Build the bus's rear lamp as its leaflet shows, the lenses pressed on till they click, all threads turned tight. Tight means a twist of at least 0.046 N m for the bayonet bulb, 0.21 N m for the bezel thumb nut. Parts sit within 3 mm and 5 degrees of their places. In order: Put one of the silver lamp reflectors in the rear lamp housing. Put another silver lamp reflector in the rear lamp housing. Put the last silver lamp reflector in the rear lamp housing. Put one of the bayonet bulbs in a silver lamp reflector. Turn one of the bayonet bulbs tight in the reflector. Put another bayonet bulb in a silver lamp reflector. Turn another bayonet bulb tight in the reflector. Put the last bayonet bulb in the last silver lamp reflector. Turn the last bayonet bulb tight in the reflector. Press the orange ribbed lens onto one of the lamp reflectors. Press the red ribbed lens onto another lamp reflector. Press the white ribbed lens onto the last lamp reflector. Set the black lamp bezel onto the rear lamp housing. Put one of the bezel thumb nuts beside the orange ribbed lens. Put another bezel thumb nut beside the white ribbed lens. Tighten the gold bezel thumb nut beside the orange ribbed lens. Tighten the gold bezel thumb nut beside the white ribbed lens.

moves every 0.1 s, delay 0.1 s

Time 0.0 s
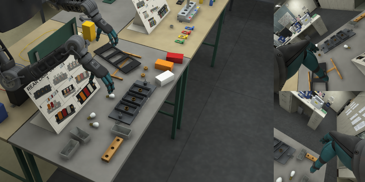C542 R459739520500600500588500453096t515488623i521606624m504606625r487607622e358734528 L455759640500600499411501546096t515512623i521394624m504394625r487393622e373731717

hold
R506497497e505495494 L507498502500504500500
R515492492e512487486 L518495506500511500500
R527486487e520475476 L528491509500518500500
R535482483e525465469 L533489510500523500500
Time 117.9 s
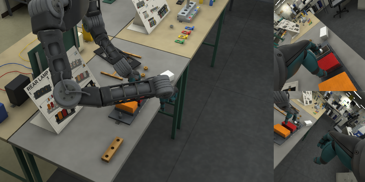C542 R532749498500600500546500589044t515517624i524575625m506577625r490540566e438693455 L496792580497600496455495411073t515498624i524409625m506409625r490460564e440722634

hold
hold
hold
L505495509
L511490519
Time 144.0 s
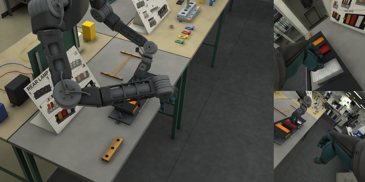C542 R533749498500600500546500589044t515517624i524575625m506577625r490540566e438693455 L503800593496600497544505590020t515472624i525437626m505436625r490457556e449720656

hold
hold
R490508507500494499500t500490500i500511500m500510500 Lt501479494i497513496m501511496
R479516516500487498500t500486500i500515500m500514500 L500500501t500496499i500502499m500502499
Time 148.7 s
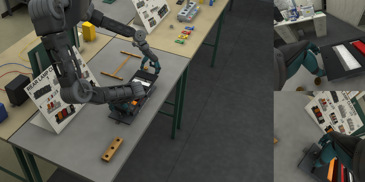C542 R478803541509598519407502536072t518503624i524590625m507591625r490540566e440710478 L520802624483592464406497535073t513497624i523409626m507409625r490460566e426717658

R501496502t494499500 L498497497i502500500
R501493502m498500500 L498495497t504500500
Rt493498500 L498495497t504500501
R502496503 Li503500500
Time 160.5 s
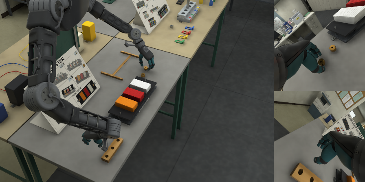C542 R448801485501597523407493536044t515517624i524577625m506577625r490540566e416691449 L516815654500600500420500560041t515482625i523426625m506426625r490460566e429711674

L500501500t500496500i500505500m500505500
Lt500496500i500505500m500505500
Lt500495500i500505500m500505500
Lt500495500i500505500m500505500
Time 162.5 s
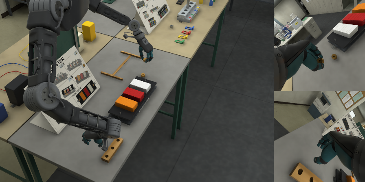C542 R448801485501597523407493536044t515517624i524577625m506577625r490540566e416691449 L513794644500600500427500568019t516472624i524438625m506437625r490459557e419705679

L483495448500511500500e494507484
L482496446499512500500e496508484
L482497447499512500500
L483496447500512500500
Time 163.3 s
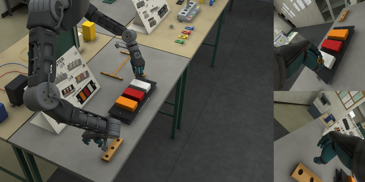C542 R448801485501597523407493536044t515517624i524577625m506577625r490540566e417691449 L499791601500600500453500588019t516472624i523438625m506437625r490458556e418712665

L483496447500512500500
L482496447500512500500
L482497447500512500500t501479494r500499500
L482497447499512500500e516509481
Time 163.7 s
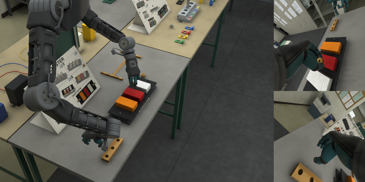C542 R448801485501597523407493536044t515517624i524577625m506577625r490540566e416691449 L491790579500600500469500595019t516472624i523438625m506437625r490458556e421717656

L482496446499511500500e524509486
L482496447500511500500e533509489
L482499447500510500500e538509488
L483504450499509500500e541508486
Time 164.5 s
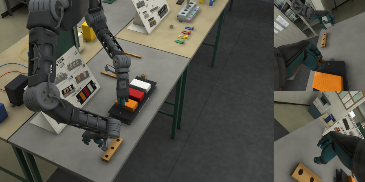C542 R448801485501597523407493536044t515517624i524577625m506577625r490540566e416691449 L480796545500600501493500600019t516472625i523438625m506437625r490457556e443722645

L500513500
L500506500t500479493i499510497
hold
hold
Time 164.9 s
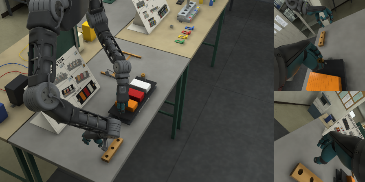C542 R448801485501597523407493536044t515517624i524577625m506577625r490540566e416691449 L480801544500600500494500600019t515472624i523438625m506437625r490457556e444722644

hold
L497503501501500499500
L493507502501500498500
L493509501501500498500
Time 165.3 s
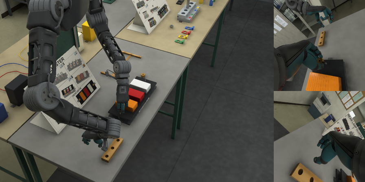C542 R449801485501597523407493536044t515517624i524577625m506577625r490540566e416691449 L479802545501600500494500600019t515472624i524438625m506437625r490457556e443722644

L496509501
L499509500
L500509500
hold
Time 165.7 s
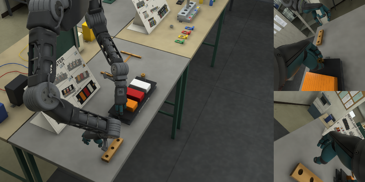C542 R448801485501597523407493536044t515517624i524577625m506577625r490540566e416691449 L478806545502600501494499600019t515472624i524438625m506437625r490457556e443722643

L500502500500501500500
L500502500500509500500
L499502500500518500500
L499501500500527500500
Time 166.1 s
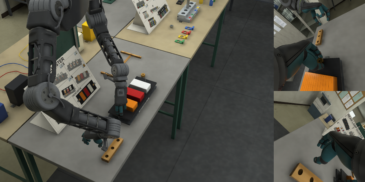C542 R448801485501597523407493536044t515517624i524577625m506577625r490540566e416691449 L478806545502600500501500600019t515472624i524439625m506437625r490457556e448722643

L499501501500533500500
L499501501500537500500e541493487
L499501501500538500500
L499500501500537500500
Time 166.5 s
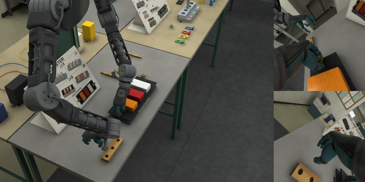C542 R449801485501597523407493536044t515517624i524577625m506577625r490540566e416691449 L478806545503600500545499589019t515472624i524439625m506438625r490457556e464719640

L499500501501535501500
L499500501501529501500t502478493
L499500500500522500500
L499500500500512500500
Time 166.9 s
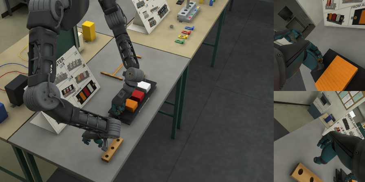C542 R449801485501597523407493536044t515517624i524577625m506577625r490540566e417691449 L478806545502600499579499561019t515472624i524439625m506437625r490457556e473717631

L499500500
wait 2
Lt501489497i499504499m500505498
Lt501500500i500501500m500501500
L499499500t500502500i500498500m500498500
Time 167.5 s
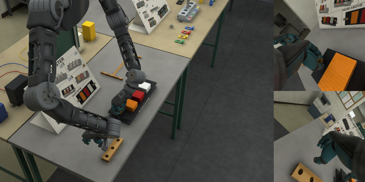C542 R449801485501597523407493536044t515517624i524577625m506577625r490540566e417691449 L478806545502600499583499556020t515473625i524438625m506437625r490457556e473717630

L499497501t500504500i500496500m500496500
L499487501t500508500i500488500m500488500r500501502
L501477502t500516499i500482500m500482500r500502506
L505470510500496500500t500511499m500486500r500503507
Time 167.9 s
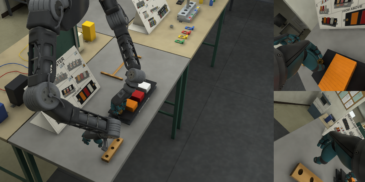C542 R448801485501597523407493536044t515517624i524577625m506577625r490540566e417691449 L477802545502600499583499556035t516480625i524431625m506430625r490458557e474716633

L510470522500492500500t499506500r500502506
L514480538500489501500r500501504
L518492548500486501500t500499500r500500503
L521500553501485501500t500499500
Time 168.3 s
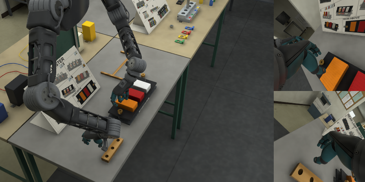C542 R448801485501597523407493536044t515517624i524577625m506577625r490540566e417691449 L481792556502600499576499565055t515489625i524419625m506419625r490460564e473715651

L521502554501484501500
L521502554500483500500
L520502554500482500500
L520502554500482501500
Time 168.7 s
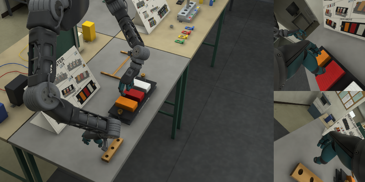C542 R448801485501597523407493536044t515517624i524577625m506577625r490540566e417691449 L490792578502600500559499581054t515488624i524419625m506419625r490460566e469709671

L521502553500481501500
L521502554500481500500
L520502554500482500500
L520502554500482501500
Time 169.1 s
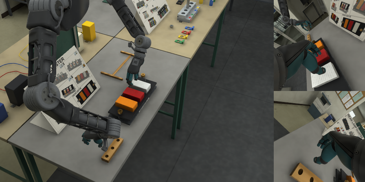C542 R448801485501597523407493536044t515517624i524577625m506577625r490540566e417691449 L498793600501600500536500593054t515488624i524419625m506419625r490460566e463701686

L520502553500482501500
L520503553500483500500
L520505553500485500500
L518512548500486500500
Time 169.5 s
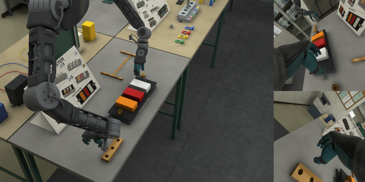C542 R448801485501597523407493536044t515517624i524577625m506577625r490540566e417691449 L506793622500600500512500599054t515488624i524419625m506419625r490460566e459693696

L516521540500488500500
L509527524500490500500
L503526509500493500500
L499518500
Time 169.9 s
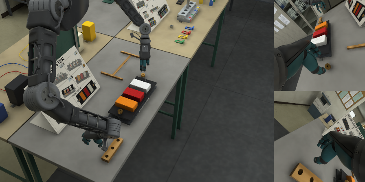C542 R448801485501597523407493536044t515517624i524577625m506577625r490540566e417691449 L511802636500600499496501600054t515488624i524419625m506419625r490460566e457695694

L500508499
L501502500
hold
hold
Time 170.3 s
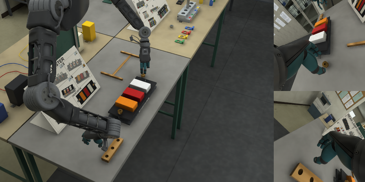C542 R448801485501597523407493536044t515517624i524577625m506577625r490540566e417691449 L511805636500600500494500600054t515488624i524419625m506419625r490460566e456697693

hold
hold
L500511501500499500500t500495500i500505500m500505500
L500522501
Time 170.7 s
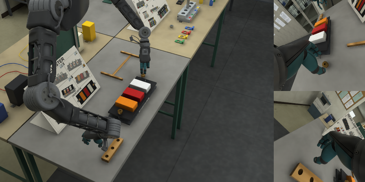C542 R448801485501597523407493536044t515517624i524577625m506577625r490540566e417691449 L511807636501600500494500600052t515487624i524420625m506419625r490460566e456698692

L500528499t500495500i500505500m500505500
L500524499t500496500i500504500m500505500
L501515500t500496500i500504500m500505500
Lt500496500i500504500m500505500
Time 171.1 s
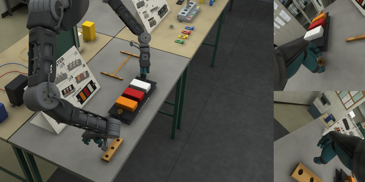C542 R448801485501597523407493536044t515517624i524577625m506577625r490540566e417691449 L511816636500600500493500600040t515481624i524426625m506427625r490460566e457704685

L500501500t500496500i500504500m500505500
Lt500496500i500504500m500505500
Lt500496500i500504500m500505500
Lt500495500i500504500m500505500
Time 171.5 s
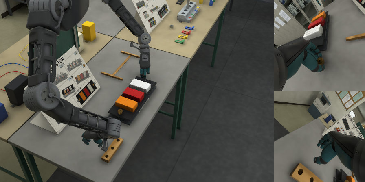C542 R448801485501597523407493536044t515517624i524577625m506577625r490540566e417691449 L511816636500600500493500600030t515477625i524431625m506433625r490460566e457704685

Lt500495500i500504500m500505500
Lt500495500i500504500m500505500
Lt499500500i500504501m501500500
Li500504500m500500499
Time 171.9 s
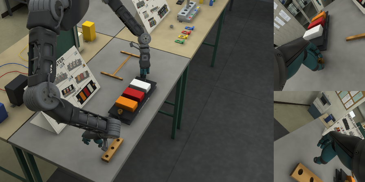C542 R448801485501597523407493536044t515517624i524577625m506577625r490540566e417691449 L511816636500600500493500600023t515474625i524436625m506436626r490460566e457704685

Lt500500499i500505500
Lt500497499i500502499m500502499
Lt501489498i499504499m500505499r500500499
L500498500t502483496i499506498m500507498r500500497
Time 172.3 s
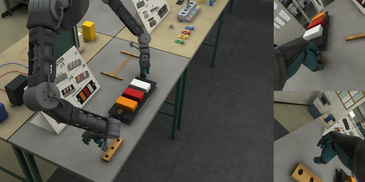C542 R448801485501597523407493536044t515517624i524577625m506577625r490540566e417691449 L511816636500600500493500600022t515474624i524438625m506436625r490460566e457704685

L500488500t502482496i499507498m500507498
L501476500500499500500i499508498m500508497r500500497
L501465498500494500500t501485496r500500497
L502460491500488501500t501484495i498509497m499509496e499472528
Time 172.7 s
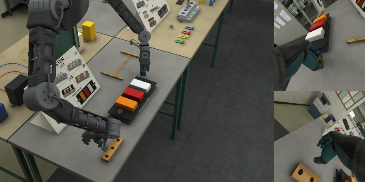C542 R448801485501597523407493536044t515517624i524577625m506577625r490540566e417691449 L511808636501600500490500600020t515472624i524438626m507436625r490460562e456699691

L501463477500482501500t502482495i498510497m499510496r500500497e501477522
L503468464500479500500t502479493i498512496m499511495r500499497e494492509
L503474456500478500500i498511496e485507497
L504477455499478500500r500499498e477518487
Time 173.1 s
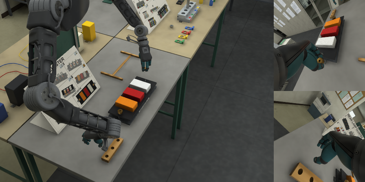C542 R448801485501597523407493536044t515517624i524577625m506577625r490540566e416691449 L512795623500600500464500593019t515472624i524438626m506437625r490459558e453694696

L505492468500481500500r500499498
L502513483500486500500
R500500500 L501525495500492500500
L500524499r500499499
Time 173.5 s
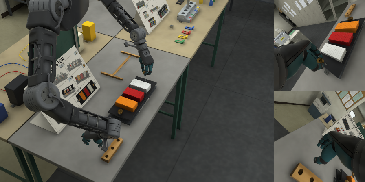C542 R448801485501597523407493536044t515517624i524577625m506577625r490540566e417691449 L513797614500600499446500584019t515472624i524438625m506437625r490458556e446703688

L500516500
L500508500
hold
hold
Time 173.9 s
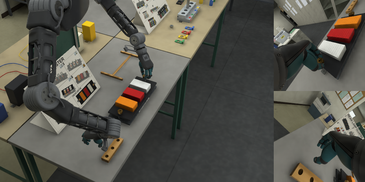C542 R448801485501597523407493536044t515517624i524577625m506577625r490540566e416691449 L513801614500600500446500584019t515472624i524438625m506437625r490457556e447704686

hold
L501505499
L502511498499500501500
L502513498
L501512500
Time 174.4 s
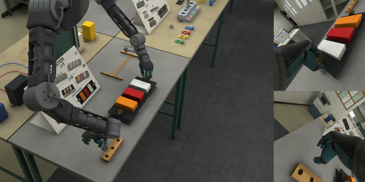C542 R448801485501597523407493536044t515517624i524577625m506577625r490540566e416691449 L514804613499600499446501584019t515472624i524438625m506437625r490457556e449705685

hold
L499505500500502500500
L499504500500510500500
L498504500500520500500
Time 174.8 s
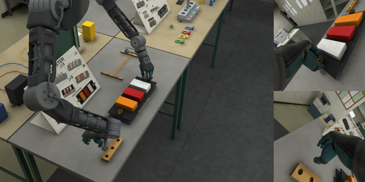C542 R448801485501597523407493536044t515517624i524577625m506577625r490540566e417691449 L514806613499600498447501585019t515473624i523439625m506438624r490457556e452705685

L498504500500530501500e535491502
L498503500500536501500
L498503500500539500500
L498503500500541500500
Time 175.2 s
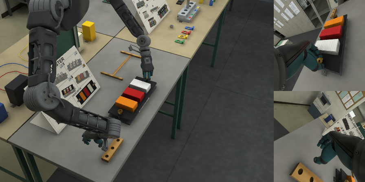C542 R449801485501597523407493536044t515517624i524577625m506577625r490540566e416691449 L514805614499600499486500599019t515473624i523439625m506438624r490457556e464702684

L498502500500542500500
L499502501500542500500
L499502501500542500500
L499502501500542500500
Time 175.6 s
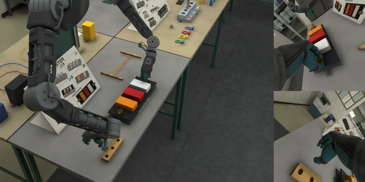C542 R449801485501597523407493536044t515517624i524577625m506577625r490540566e416691449 L514805614499600500542500591019t515473624i523439625m506438624r490457556e474704677

L499502501500542501500
L499502501501542500500t500478493m501508497
L499502501501542500500
L500502501501542500500
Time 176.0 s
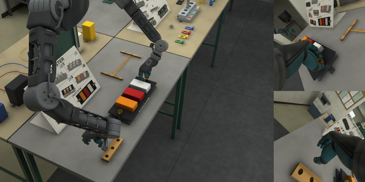C542 R449801485501597523407493536044t515517624i524577625m506577625r490540566e416691449 L514805614500600500585500553019t516473624i524438625m506438624r490457556e484705666

L500502501501542500500
L500502501501542500500
L500501501500541500500
L500501501500539500500
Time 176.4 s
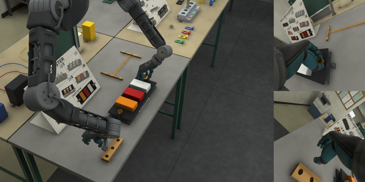C542 R449801485501597523407493536044t515517624i524577625m506577625r490540566e416691449 L514806614500600501600500498019t515472624i524438625m507437625r490457556e490704657

L500501501501533499500e511497486
L501501500501526499500
L501501501500515500500
L500501500500506500500
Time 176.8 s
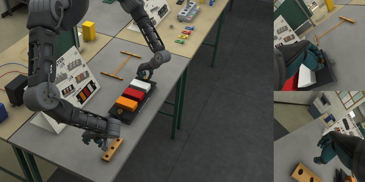C542 R448801485501597523407493536044t515517624i524577625m506577625r490540566e416691449 L514806614501600501590500457019t515472624i524438625m507437625r490457556e493703653

hold
hold
R501488502499496500500t500504500i500496500m500496500 Lt502482495i499508498m499508497
R504477508499492500500i500498500m500498500 Lt501493499i500503499m500503499
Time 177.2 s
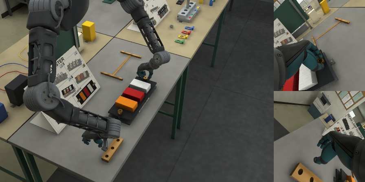C542 R448801485501597523407493536044t515517624i524577625m506577625r490540566e416690448 L514806614501600501589500455019t515472624i524438625m507437625r490457556e493703653

R512478522497488500500i500496500m500496500 L500500500t500501500i500499500m500499500
R519487536496484500500t500505499 L500498501t500503500i500497500m501497500
R525495547496481499500t500499500i500499500m500500501 L501488501t500505500i499495500m500495500
R526498548495479499500t500506499i500497499m500498499r500500499 L500479501500498500500t500507500i499491500m500492500r500502504
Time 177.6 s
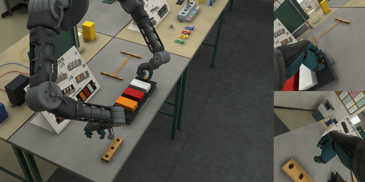C542 R454794495497598519402494518035t515523624i524572625m506572625r490540566e423694452 L514805614501600501589500455025t515475624i524436625m507435625r490457556e493702654

R525500549495478499500t500498501i500499500m500499500r500500501 L501483501500490500500t500505500r500501505
R525500550495477498500i500501500m500499500 L500493501500480500500t500501500i500495500r500501505
R524500548495476498500i500501501r500500501 L499499499500473501500r500501506
R524500548495476497500t500499500i500501500 L499500500500471501500r500501505
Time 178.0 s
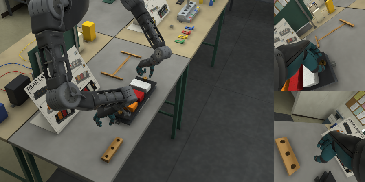C542 R464794515495599511401497487035t515522625i524572625m506572625r490540566e438704466 L514799614501600501596500472037t515480624i523428625m507428625r490459561e492701660

R524500549495477497500 L501500501500470500500r500501504
R524500548496479497500 L500500500500470500500
R523501546497481497500 L500500500499470500500r500500501
R521504542497483497500 L500500500499470500500
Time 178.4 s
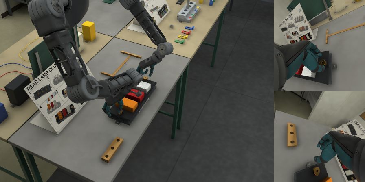C542 R474794534497600503410498457036t515521625i524572625m506572625r490540566e452709485 L514799614499600502599500514036t515479624i524428625m507427625r490460565e488702665

R515510530498488497500 L500500501500470500500
R508514517499492498500 L500500500500470500500e487498520
R503511505499496499500 L499500499499470500500
R501506503500498499500 L499500499499470500500
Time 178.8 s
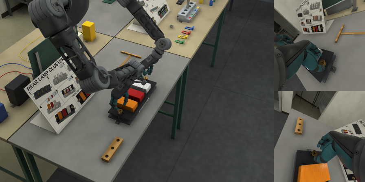C542 R479798545499600500418499443036t515521625i524572625m506572625r490540566e457710496 L514799614499600501584500554036t515479624i524428625m507427625r490460566e482702673

L500500500500470500500
L500500499500470500500
L500500500500470499500
L499500500500471499500
